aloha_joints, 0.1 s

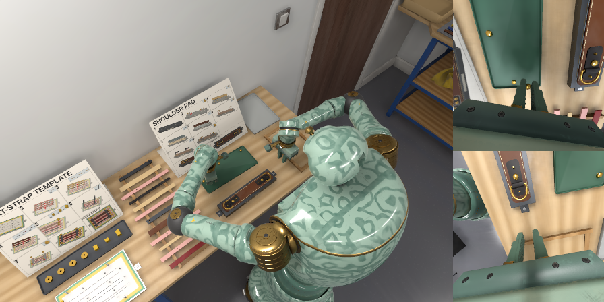R joints 74 43 -86 124 -145 109 137, 363 -151 100, 0 0 -100, 100 -1 0, 18. L joints 73 31 -83 89 102 -102 -21, 497 153 56, 0 0 -100, -94 34 0, 11. Torso joints 352. Base. Camera -77 474 1277, 44 -32 -84, -62 -78 -3
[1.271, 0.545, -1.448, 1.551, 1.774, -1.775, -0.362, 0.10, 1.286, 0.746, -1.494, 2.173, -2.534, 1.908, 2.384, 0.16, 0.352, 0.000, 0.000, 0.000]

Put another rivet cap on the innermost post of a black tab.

[1.293, 0.584, -1.480, 1.744, 1.804, -1.818, -0.248, 0.01, 1.286, 0.746, -1.495, 2.173, -2.534, 1.909, 2.384, 0.16, 0.352, 0.000, 0.000, 0.000]
